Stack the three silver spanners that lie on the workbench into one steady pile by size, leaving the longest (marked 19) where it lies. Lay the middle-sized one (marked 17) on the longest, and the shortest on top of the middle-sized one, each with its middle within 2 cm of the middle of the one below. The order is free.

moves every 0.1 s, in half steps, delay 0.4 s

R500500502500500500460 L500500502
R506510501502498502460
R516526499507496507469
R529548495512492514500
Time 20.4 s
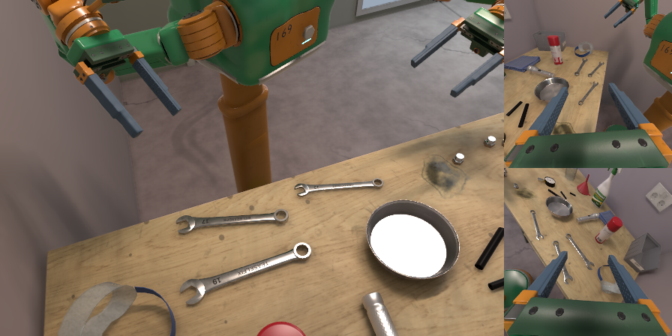C550 R456594351558561446459465416080e412602407 L569611388420534451445488582080e590602458

R540572493516488521500
R542588492520484524500
R540594493522482524500
R535596496524482525500
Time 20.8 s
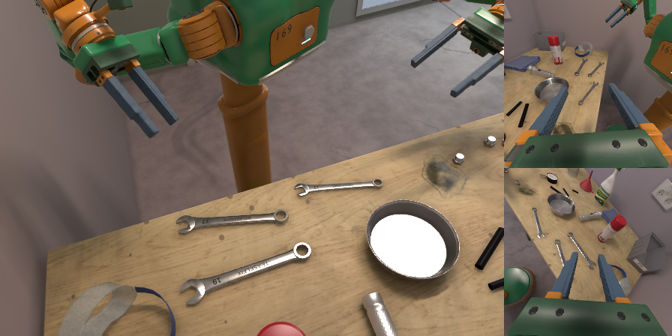C550 R458598351557565450462466414039e412602406 L569611388420534451445487582080e590602458

R529598499524482525500
R524600500522482522500
R522602502522482522500
R518600503522482522500
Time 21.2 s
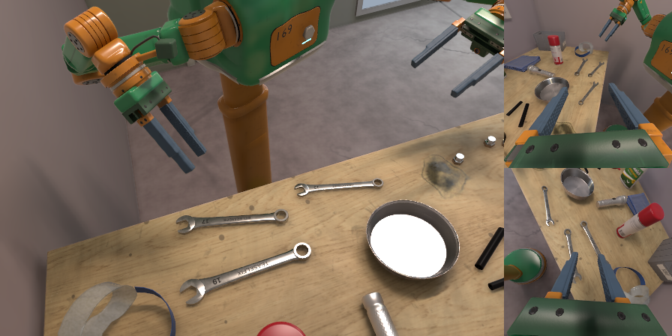C550 R467617349549581467478475406039e412599402 L569611387420534451445487582080e590602458

R514594503521484520500
R509576504516488515500
R506552503509492508500
R501528504
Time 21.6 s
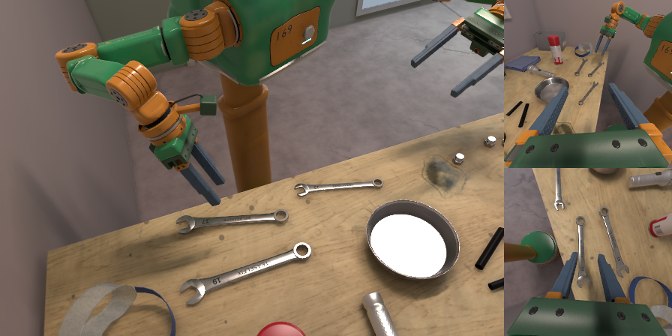C550 R472638349538592488494490401039e414594393 L569611387420534451445488582080e590602458

R499510504500500502500
hold
R500500502500500500500 L499500504
hold
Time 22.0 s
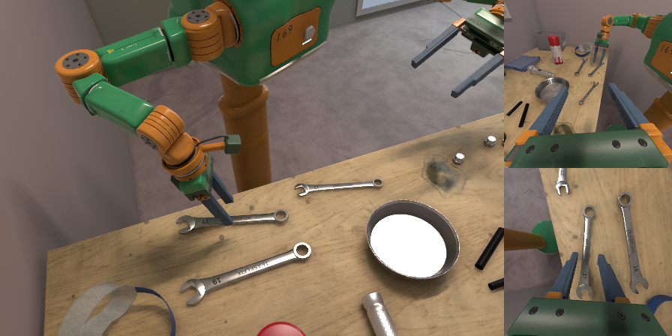C550 R474653349530596501503500400039e418593383 L569611387420534451445487582080e590602458

hold
hold
hold
hold
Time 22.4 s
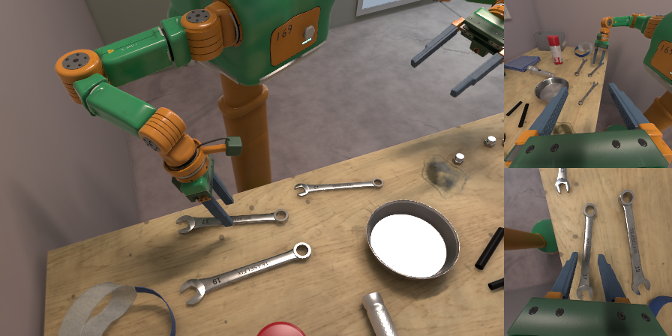C550 R474654350529596501503500400039e418593383 L569611388420534451445487582080e590602458

R499498504
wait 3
R501502504e498506498
R501506508500498500500e498506500
R499508508e498504500
R499510504
R500510502
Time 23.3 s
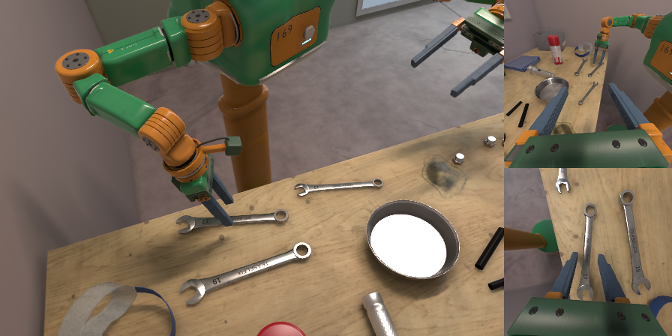C550 R474653350529596501503500400039e418593383 L569611388420534451445487582080e590602458

R500512502
R500512502
R500510502
R500510502
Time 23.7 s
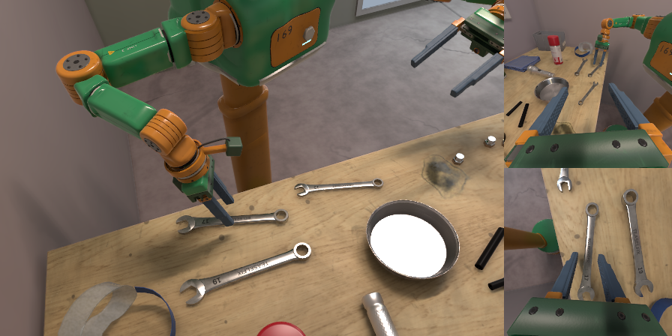C550 R474655351529596501504500400039e418594383 L569611388420534451445487582080e590602458

R500510502
R500512502
R500512502
R500510502
